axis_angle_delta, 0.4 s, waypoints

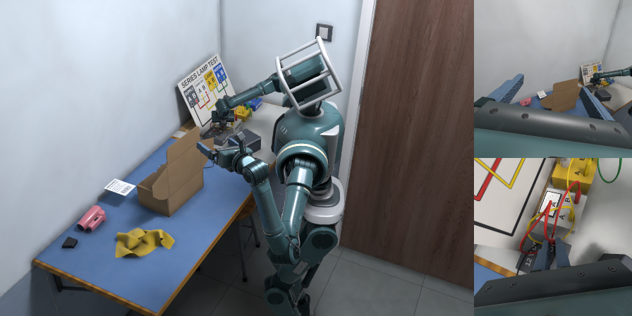R 441 -537 83, 10 -58 -81, -98 -18 1, 12. L 329 337 550, 68 -73 -7, -72 -65 -25, 110. Base. Camera 95 1679 1460, 10 -81 -58, -99 -12 0

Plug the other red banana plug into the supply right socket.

right position: -1.0 1.8 1.0; rotation: -0.42 0.77 -0.48 0.1; gripper: 0.0
left position: 0.0 0.0 0.0
base: 0.0 0.0 0.0
